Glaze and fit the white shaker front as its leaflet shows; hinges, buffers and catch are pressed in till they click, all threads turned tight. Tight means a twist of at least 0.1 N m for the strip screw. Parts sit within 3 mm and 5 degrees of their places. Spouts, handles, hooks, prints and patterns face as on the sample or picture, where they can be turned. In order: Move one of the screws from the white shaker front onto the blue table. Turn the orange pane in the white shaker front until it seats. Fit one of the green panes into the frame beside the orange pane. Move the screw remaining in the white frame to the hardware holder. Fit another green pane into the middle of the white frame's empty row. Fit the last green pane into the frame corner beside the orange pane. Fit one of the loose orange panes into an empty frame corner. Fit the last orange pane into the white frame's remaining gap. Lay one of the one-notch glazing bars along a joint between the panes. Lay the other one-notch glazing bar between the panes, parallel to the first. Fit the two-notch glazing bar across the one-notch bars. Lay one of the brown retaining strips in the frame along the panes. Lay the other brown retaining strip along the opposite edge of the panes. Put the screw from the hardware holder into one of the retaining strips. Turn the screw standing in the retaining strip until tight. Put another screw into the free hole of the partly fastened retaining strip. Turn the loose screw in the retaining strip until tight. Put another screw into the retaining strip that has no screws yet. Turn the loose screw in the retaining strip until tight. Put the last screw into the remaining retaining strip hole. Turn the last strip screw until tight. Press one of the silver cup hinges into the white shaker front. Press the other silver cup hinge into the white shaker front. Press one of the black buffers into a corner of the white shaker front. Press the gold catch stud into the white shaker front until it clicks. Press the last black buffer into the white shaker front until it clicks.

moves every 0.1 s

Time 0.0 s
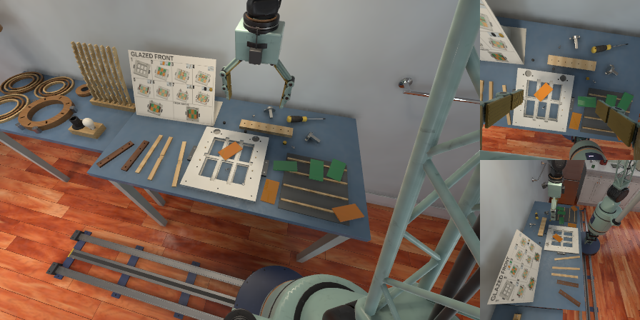C556 R515615391500600500597500476176e538454304

R500500500500500500460
R498503498500504500460
R494509494500509500460
R488517488500517500500
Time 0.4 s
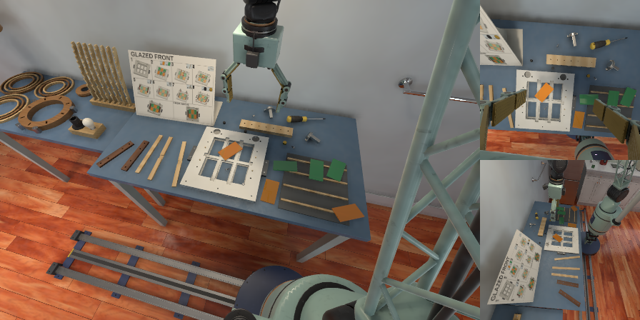C556 R513618390500600500594500467159e537454305

R483525483500525500460
R481530479500530500460
R479533478500533500460
R478533477500534501460
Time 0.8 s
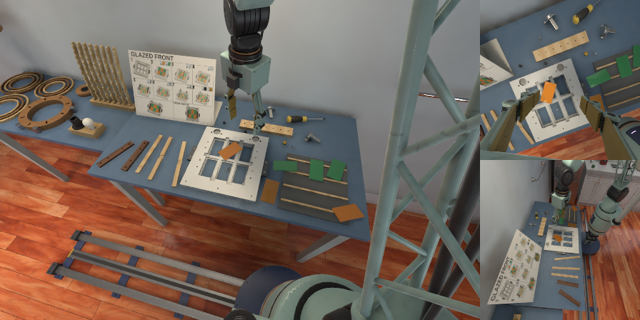C556 R506629382501600500573499432109e530457308

R478532477500534501460
R479532477500534501460
R479533477500534501460
R479533478500534501460
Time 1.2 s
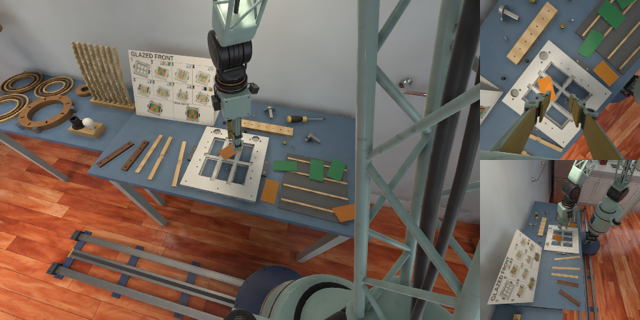C556 R496646370501600500524500403044e522461312

R479533478500533501500
R480533479500531501500
R483534481500527501500
R489532487500519502500
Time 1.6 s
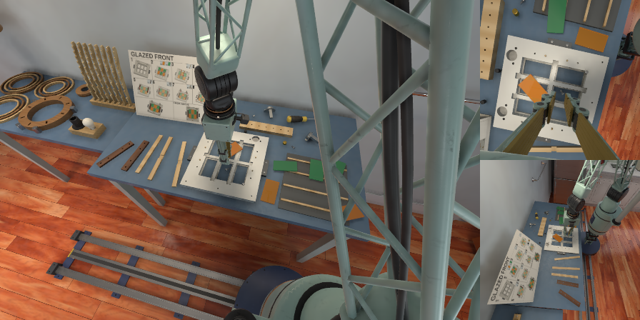C556 R487661362501600501480501402026e511468317

R495527495
R500516499499502501500
R500506500
hold
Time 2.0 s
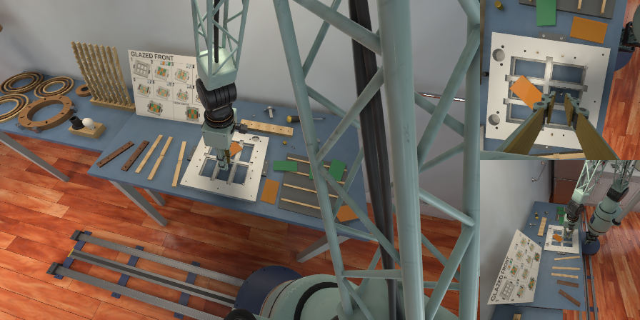C556 R487667361500600500476500403026e507472323

hold
R500501501500499500504
R502508500
R503515500
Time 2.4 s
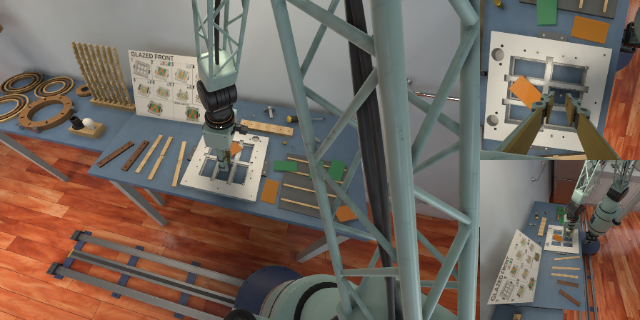C556 R487668361500600500477500403030e507473324

R503517500
R501514500
R500511500
R500508500
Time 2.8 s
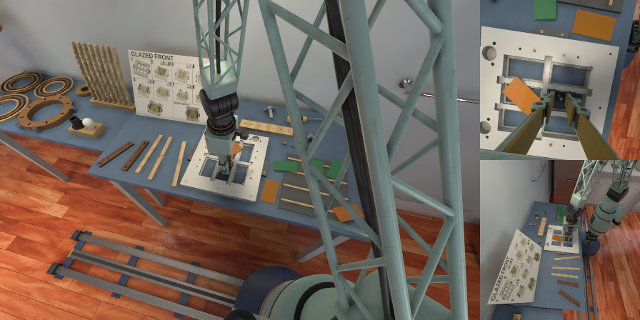C556 R488674361500600500477500403030e505478328

hold
R500501500
hold
hold
R500500500500500500471
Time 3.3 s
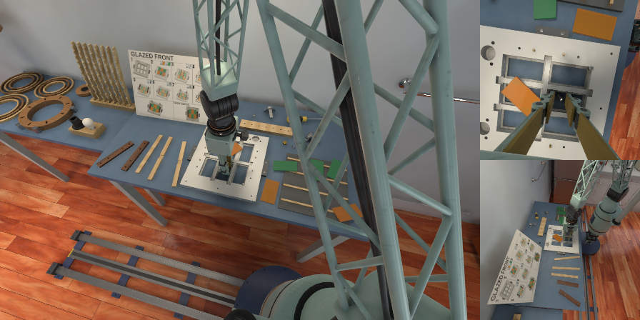C556 R488675361500600500477500403030e505478329

hold
hold
hold
hold
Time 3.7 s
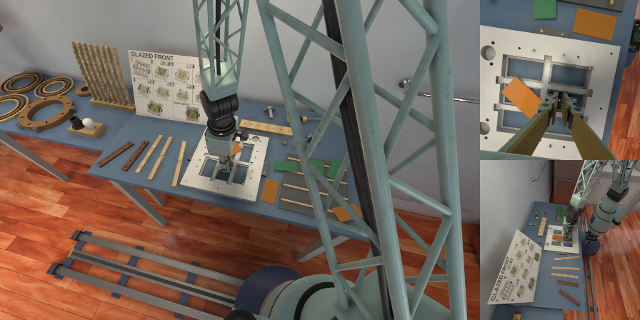C556 R488675361500600500477500403010e505478329

hold
R500495500
R500485500
R506474502
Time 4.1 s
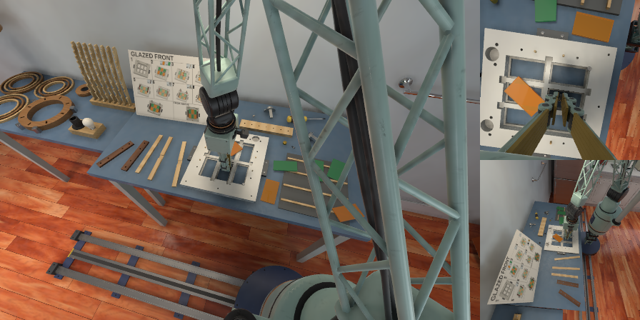C556 R488671361500600500477500403009e506476327

R516465506
R531470512
R546485518
R555498522
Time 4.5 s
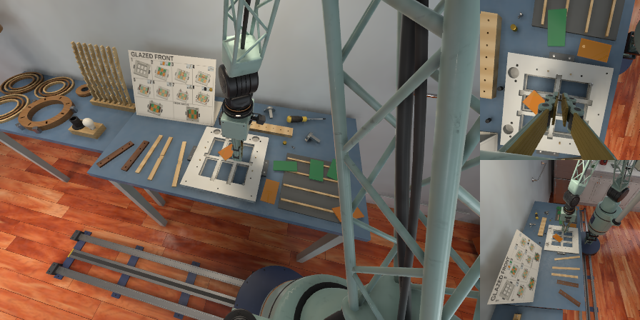C556 R503661367499600500477500403009e519468322

R559501523
R559500522
R559502522
R558503522
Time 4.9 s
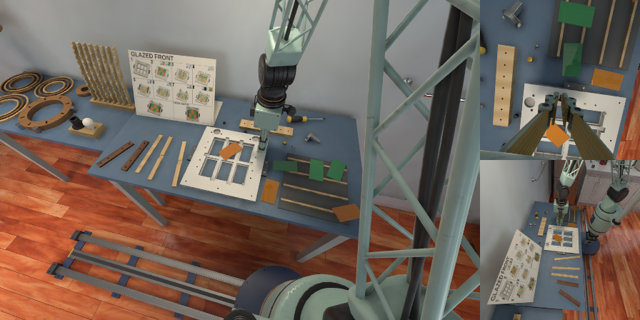C556 R528661377498600499477499403009e536469329

R557506522
R545515517
R525528509
R509531503
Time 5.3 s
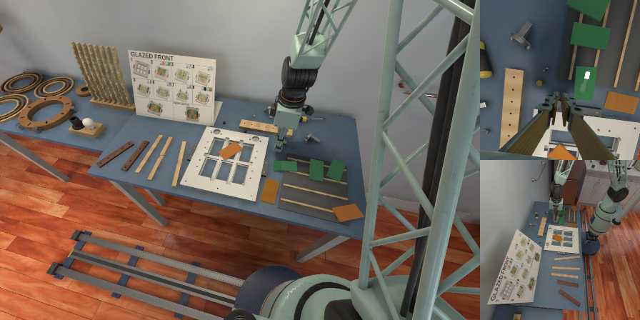C556 R543667383498600499477499403009e548474337

R502523501
R500513499501500499500
R500509499
R500506499
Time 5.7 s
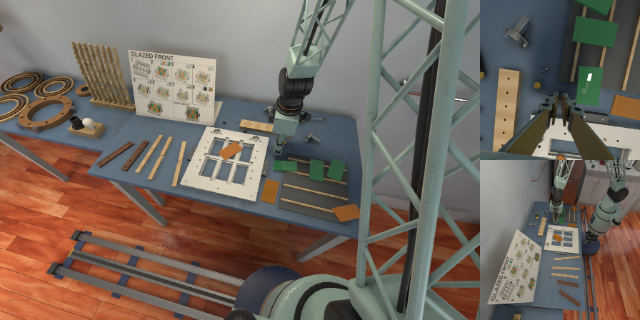C556 R544675383500600500477500403009e547479342

R500503500
hold
hold
R500500500500500500526
hold
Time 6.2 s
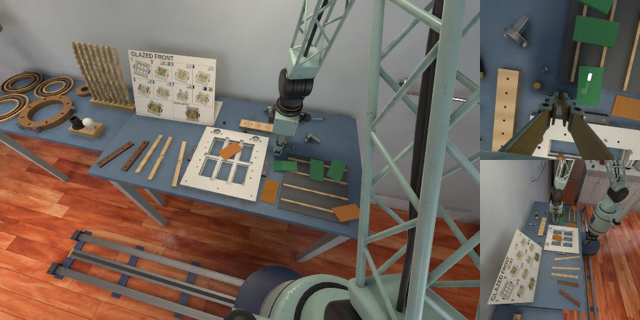C556 R544675383500600500477500403009e547480343

hold
hold
hold
hold
